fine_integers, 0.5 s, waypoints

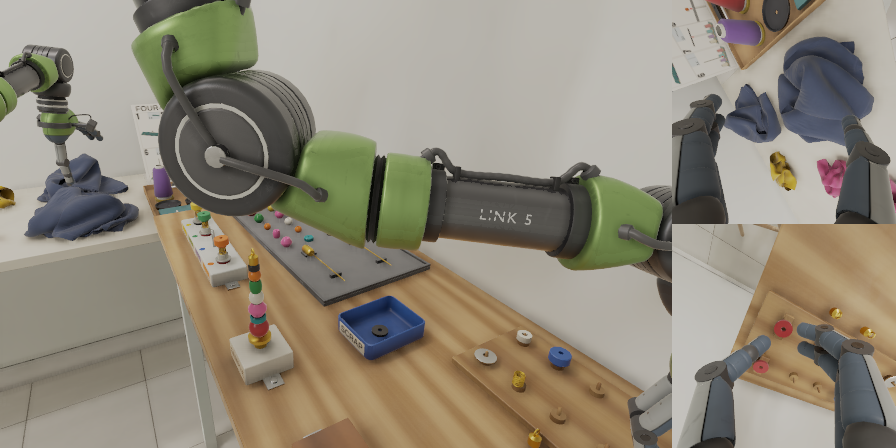R 203 -737 64, 0 1 -100, 5 100 1, 29, tips 0 -24 145, 12 22 146, -12 22 146. L 520 465 149, 49 27 -83, -80 -25 -55, 126, tips 0 75 145, 12 -74 147, -12 -74 147. Base. Camera -157 -542 419, 84 37 -40, 41 -91 1
20341,-73672,6442,774,31403,90,2862,0,-2351,14542,1152,2233,14650,-1152,2208,14641,52043,46545,14912,-21065,14955,-3426,12610,0,7519,14543,1152,-7409,14653,-1151,-7409,14653,0,0,0

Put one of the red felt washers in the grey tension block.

20580,-73718,3749,772,31404,94,2921,0,-2325,14536,1151,2313,14659,-1152,2197,14649,52048,46559,14900,-21080,14958,-3440,12610,0,7520,14542,1152,-7410,14652,-1151,-7410,14652,15,7,2
